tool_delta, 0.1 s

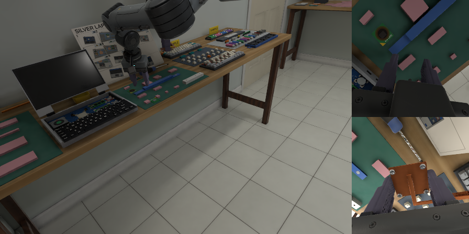R -81 337 1201, 0 100 0, -29 0 96, 59. L -181 382 867, 3 96 28, 99 1 -14, 43. Base. Camera 446, -5 55 83, 100 8 0

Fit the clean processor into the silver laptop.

R500500500500500500494 L472543492485502549500 B500500500
